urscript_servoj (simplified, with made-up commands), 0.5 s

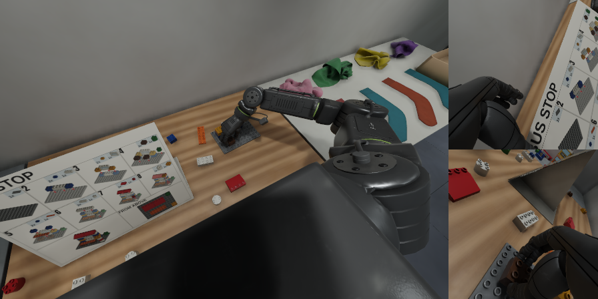R joints 43 62 -59 105 101 -64 -64, 417 -211 33, -1 1 -100, -6 100 1, 26, tips 12 20 104, 20 59 105, 5 59 105, -9 36 47, -18 35 43. L joints 123 98 -94 118 108 -81 -11, 380 380 317, 0 0 -100, -82 57 0, 81, tips 13 10 103, 18 -89 104, 3 -90 105, -11 -90 102, -24 -88 86. Torso joints 666. Base. Camera 112 -29 560, 45 -23 -86, -45 -90 0
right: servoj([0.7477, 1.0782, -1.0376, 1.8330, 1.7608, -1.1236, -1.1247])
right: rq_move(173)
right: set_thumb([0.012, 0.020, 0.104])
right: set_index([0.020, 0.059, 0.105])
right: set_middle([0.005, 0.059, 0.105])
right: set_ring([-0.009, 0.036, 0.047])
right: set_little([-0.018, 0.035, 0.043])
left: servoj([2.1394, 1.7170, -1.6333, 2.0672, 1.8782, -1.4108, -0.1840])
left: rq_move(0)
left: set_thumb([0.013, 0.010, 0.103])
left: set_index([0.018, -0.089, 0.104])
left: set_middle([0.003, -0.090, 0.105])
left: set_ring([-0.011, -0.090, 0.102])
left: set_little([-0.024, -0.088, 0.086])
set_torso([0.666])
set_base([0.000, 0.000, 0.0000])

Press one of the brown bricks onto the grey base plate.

right: servoj([0.7336, 1.0659, -1.0441, 1.8132, 1.7532, -1.1118, -1.1416])
right: rq_move(219)
right: set_thumb([0.014, 0.044, 0.096])
right: set_index([0.019, 0.045, 0.101])
right: set_middle([0.004, 0.047, 0.100])
right: set_ring([-0.009, 0.036, 0.046])
right: set_little([-0.018, 0.034, 0.043])
left: servoj([2.1390, 1.7159, -1.6339, 2.0664, 1.8779, -1.4102, -0.1838])
set_base([0.000, 0.000, 0.0001])
